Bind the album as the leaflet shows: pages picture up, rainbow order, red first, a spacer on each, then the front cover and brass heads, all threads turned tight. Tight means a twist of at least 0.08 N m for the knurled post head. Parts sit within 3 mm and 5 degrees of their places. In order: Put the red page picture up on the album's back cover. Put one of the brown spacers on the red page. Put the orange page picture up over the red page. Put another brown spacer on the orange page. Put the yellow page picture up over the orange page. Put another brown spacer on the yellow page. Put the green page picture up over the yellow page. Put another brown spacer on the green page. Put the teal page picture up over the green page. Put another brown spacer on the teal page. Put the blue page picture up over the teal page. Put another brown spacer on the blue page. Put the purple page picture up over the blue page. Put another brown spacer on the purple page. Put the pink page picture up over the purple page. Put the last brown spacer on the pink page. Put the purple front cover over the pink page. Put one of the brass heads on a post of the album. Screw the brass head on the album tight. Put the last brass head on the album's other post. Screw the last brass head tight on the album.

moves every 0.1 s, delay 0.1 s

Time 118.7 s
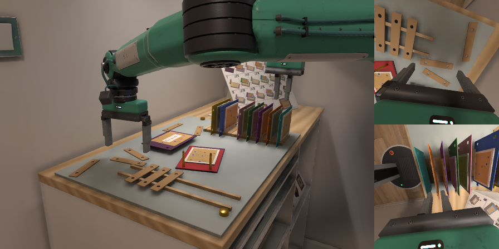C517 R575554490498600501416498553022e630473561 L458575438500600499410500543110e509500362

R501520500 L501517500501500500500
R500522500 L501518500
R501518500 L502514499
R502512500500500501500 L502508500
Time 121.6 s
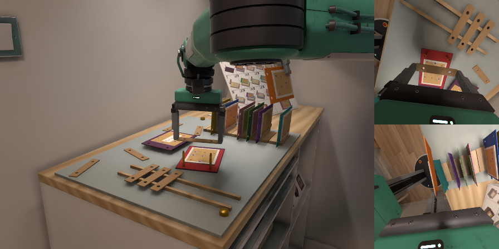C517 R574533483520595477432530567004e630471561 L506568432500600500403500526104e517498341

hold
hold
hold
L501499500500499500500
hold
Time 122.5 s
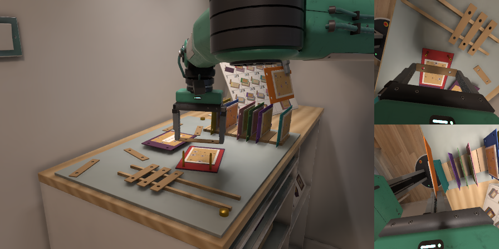C517 R574533483521595477432531567004e630471561 L506568432500600500403500525104e517498341

L498502486501501500500
L497505484502501500500
L498508487
L500509493e502501496
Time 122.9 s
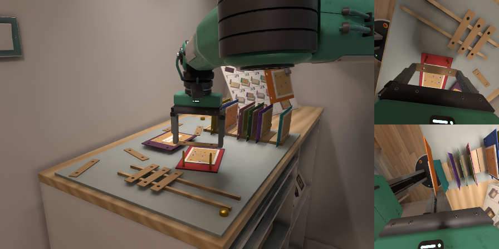C517 R574533483521595477433531567004e630471561 L505570428500600501403500526104e519499336

L501509498e499499502
L501509500
L501511500
L501516500
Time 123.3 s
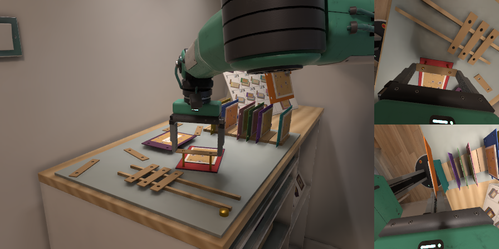C517 R574533483521595477433531567004e630471561 L504574426500600501403500526104e520500335

L501519500
L501517500
L502512500
L502505500
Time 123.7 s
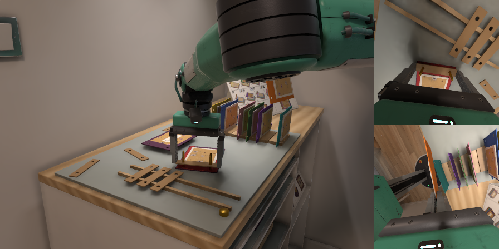C517 R574533483521595477432531567004e630471561 L504582426500600501403500526104e519502336

hold
L501499500
hold
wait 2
L501499500500500500510
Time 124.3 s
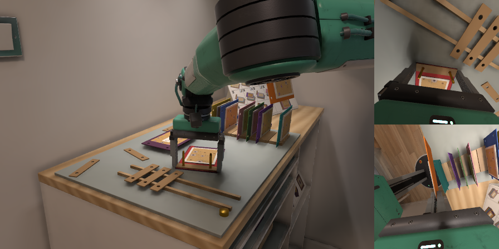C517 R574533483521595477432531567004e630471561 L504584426500600501403500526104e519502337

hold
hold
hold
R501499499499501499500
R501498497497503498500
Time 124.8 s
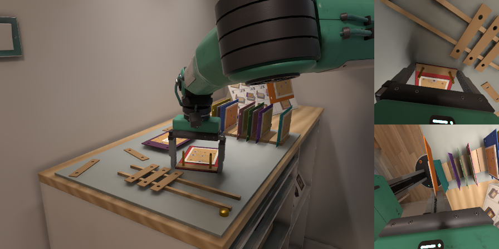C517 R574533483521595477433531567004e630471561 L504584426500600502403500526110e519502337

R501498494494505495500 L502494500
R500498491491508492500 L502485500
R499498489488510491500 L501475501
R499498489487510491500 L501467501
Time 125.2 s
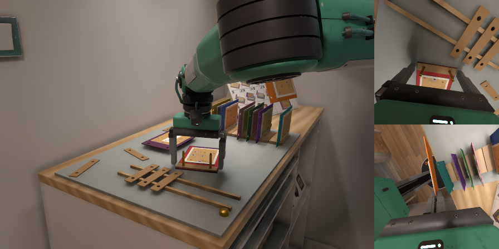C517 R574532480526591467441542569004e629475562 L504581426500600502403500526110e519502336

R499498489487510491500 L504463502500503500500e501490499
R499499488487510492500 L507462504500507500500e500489501
R498500489486510493500 L511462506500511500500e499488503
R497501489486510493500 L515461509500515500500
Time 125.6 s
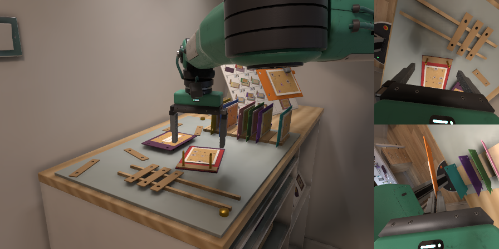C517 R572532475531579446458562566004e629483564 L505566427500600502405500531110e520498334

R497500490486510493500 L517461511500518500500
R498501490486510494500 L518462511500518500500
R498502490485510494500 L519463511500518500500
R497502491485510495500 L520465512499518500500
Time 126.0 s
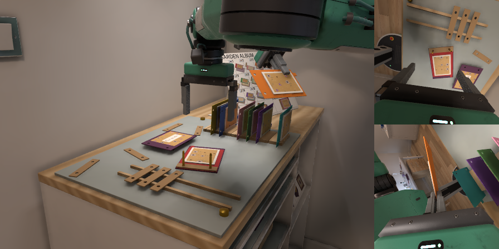C517 R571533471528562426475579556004e631494567 L512549431500600502416499554110e520493337

R497502492485510496500 L522467513499518500500e494483516
R497502492485509496500e509528505 L525469515500518500500
R498502492484509497500e510530504 L527471516500518500500
R497503492484510497500 L529474517500518500500
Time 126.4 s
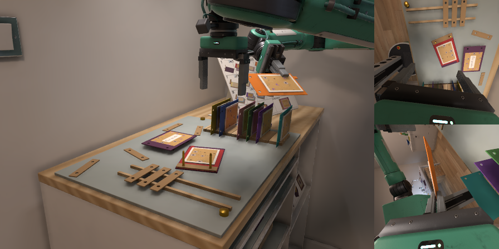C517 R569534467520541411488591539004e635507570 L521535436500600501434499575110e517487342

R497503493485510497500 L530476519500518500500
R497503494485510498500 L531477519500518500500
R497503495485510498500 L532481519500518500500
R497503495486509498500 L532487519500518499500
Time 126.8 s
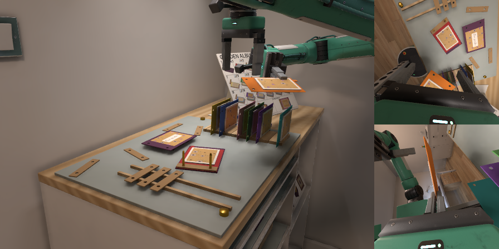C517 R567535464507518402496598518004e640521571 L534525443500600501457499590110e515480353

R498502496489507498500 L531497518500518499500
R499501497492505499500 L529507518500518500500e494495529
R500500498496503499500 L527515516500517500500e495498529
L525520514500516500500
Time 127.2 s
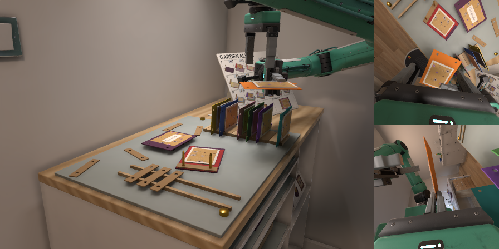C517 R565536462497501400500600501004e645533570 L547523451500600500483500599110e512476365

R501499500500500500500 L520518511500513500500
L514512507501508500500
L507506503501504500500
L504502501500502500500
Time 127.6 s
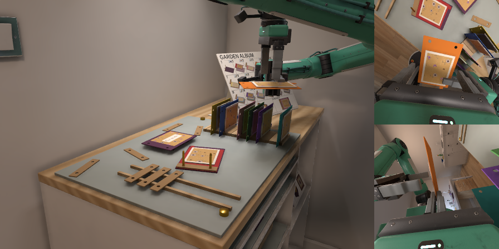C517 R565536462496500400500600500004e645534570 L555531456500600500503500600110e510478375

L502500501
hold
hold
hold
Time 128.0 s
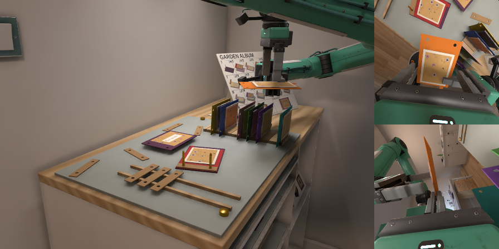C517 R565536462496500400500600500004e645534570 L556532457500600500505500600110e510478376

hold
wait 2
L502505499501501500500
L503511498502501500500
L502513498
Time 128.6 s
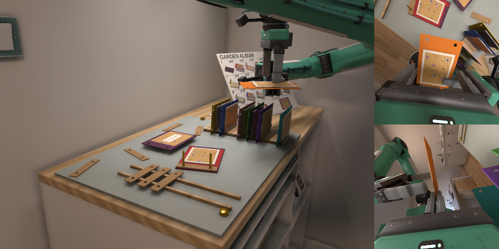C517 R565536462496500400500600500004e645533570 L556533457500600501505499600110e510479376

L502511499
L501506500
hold
hold
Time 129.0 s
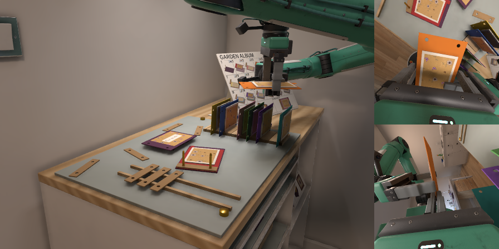C517 R565536462496500400500600500004e645533570 L556537456500600502505498600110e509481375

hold
L501499500500501500489
hold
hold
hold
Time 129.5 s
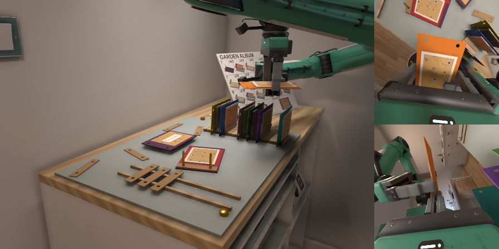C517 R565536462496500400500600500004e645534570 L557537456500600502506498600104e509481375

hold
L502499499500500500493
L502499499500500500504
hold
L501499500
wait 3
R501500500500500500518
hold
hold
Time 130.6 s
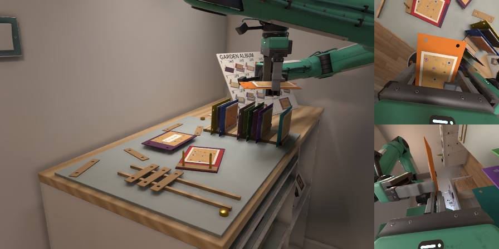C517 R565537462496500400500600500013e645534570 L557537456501600502506498600105e509481375

hold
R502499504 L501499495
R502499514 L501499486
R501497523502499501500 L497502481500496501500e503501480
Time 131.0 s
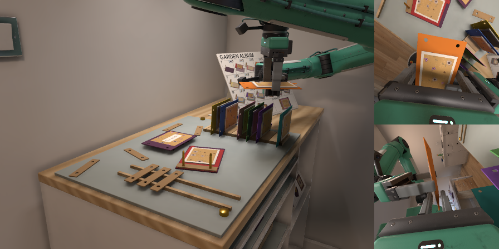C517 R565537463496500400501600500022e646534570 L556537456501600502506498600105e509482374

R500494528506496501500 L491506483500491500500
R497492526510494501500 L485510489500486500500
R494491518513491502500 L481513495500483500500
R493490512515490502500 L479513498499483500500
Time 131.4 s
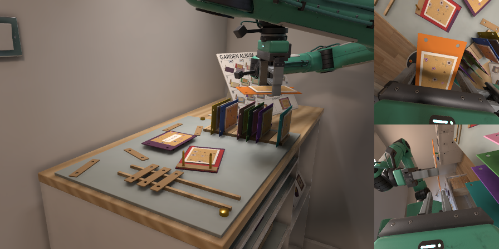C517 R564535474501509400499600509022e647527573 L552540449500600502493498600105e511484365

R493489511516490502500 L479514499499482500500
R493491513516490503500 L480513499500482501500
R493494514516489504500 L481513499500482501500
R492496514516490504500e478469489 L481513500500482500500e501503496
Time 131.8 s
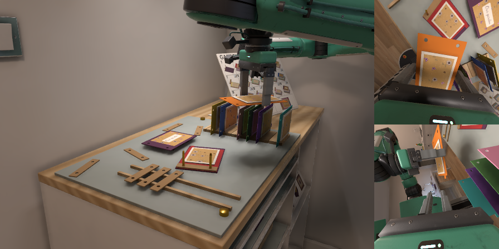C517 R561531480515532406493595531022e638512571 L543546449500600501467499594105e511488361

R491499515515490505500e479471489 L480513500500482500500e501504497
R490502517515490506500 L480513500500482501500e500507498
R489504517515490506500 L480514500500482501500e500506498
R489505517515490507500 L481513500500482500500e500505499
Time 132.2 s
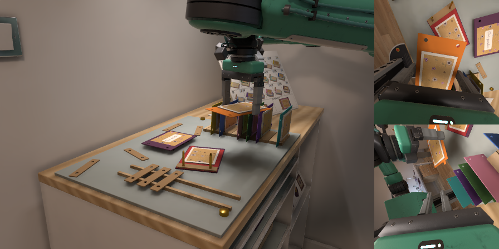C517 R556531487526554420480584550022e630500567 L534553449500600501442499581105e511490359

R489506518515490507500 L481513499500482500500e500507498
R489507518514490507500 L481513499500482500500
R489508518514490508500 L481513500500482501500
R489508518514490509500 L480513500500482501500
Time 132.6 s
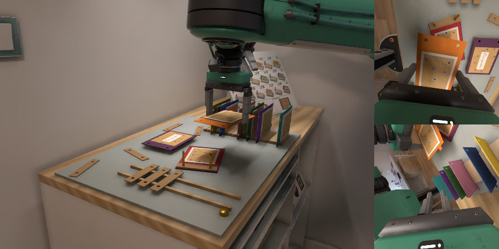C517 R551534495530572438464569563022e623493561 L524559449500600501422500562105e511493357

R489509517514490509500 L480513500500482500500
R490510516513491509500 L482512500500483500500
R490511515512491509500 L483512499499484500500
R493509512509493507500 L487509500500487501500
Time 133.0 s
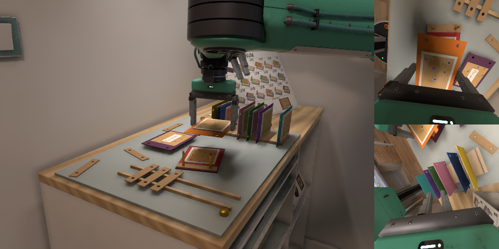C517 R545538502528587459447550568022e619487557 L515565449500600500408500539105e511496357

R496505507506495505500 L492505501500492501500
R499503503504497503500 L497502500500496500500
R501501501 L499500500500498500500
hold
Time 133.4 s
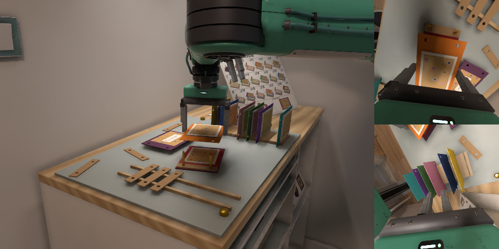C517 R542542506524592470437538568022e618486556 L511569449500600500403500526105e511497357

hold
hold
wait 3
L500500493
L499502486
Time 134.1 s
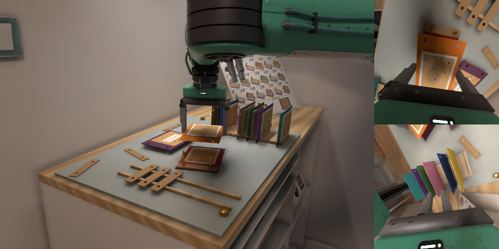C517 R542542506524593470437538568022e618486556 L510569449500600500403500525105e511497357

L498505483500501500500e504500487
L498507485
L499509491
L501510497
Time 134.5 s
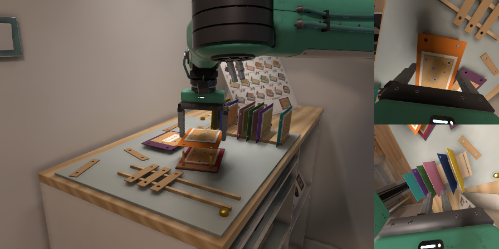C517 R542542506524593470437538568022e618485556 L509571443500600500403500526105e513498351

R501499501 L501509500
L501510500
L502514500
L502518500
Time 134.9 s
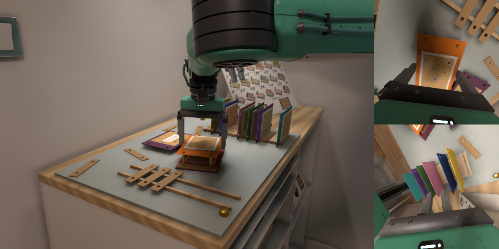C517 R542542506524592470437538568022e618485556 L509576442500600500403500526105e512500351

L501517500
L501511501
L502505500
hold
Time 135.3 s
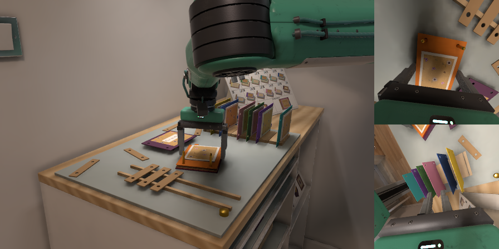C517 R542542506524593470437538568022e618485556 L509583442500600500403500526105e512502352

hold
L501499500
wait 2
L501499500500500500510
hold
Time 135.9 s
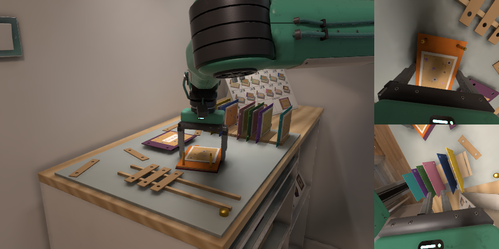C517 R542542506524593470437538568022e618485556 L509584442500600500403500526105e512503352

hold
hold
L502496501
L502490501
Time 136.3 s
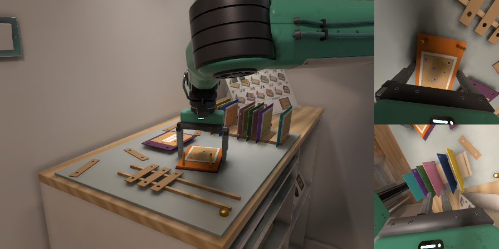C517 R542542506524593470437538568022e618485556 L509584442500600500403500526110e512503352

L501487500
L501488500
L502492500
L501496500
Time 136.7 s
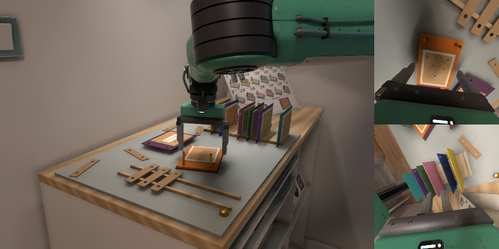C517 R542542506524593470437538568022e618485556 L509579442500600500403500526110e512501352

L501498500
hold
hold
R500502503502498503500 L491499498500500500460
R498505505504496505500 L479498495500500500460e500498501
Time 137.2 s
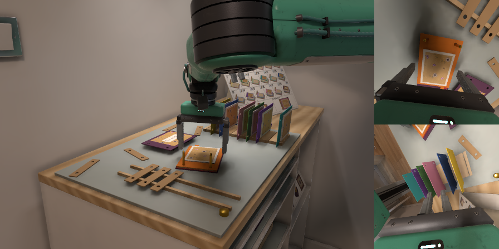C517 R542542506524593470437538568022e618485556 L509579442500600500403500526110e512501352

R495509508507494507500 L465498492500500500460e500498500
R492514511510492509500 L454497490500500500460e500498500
R491516512510491511500 L449497488
R491516512510490512500 L449497489
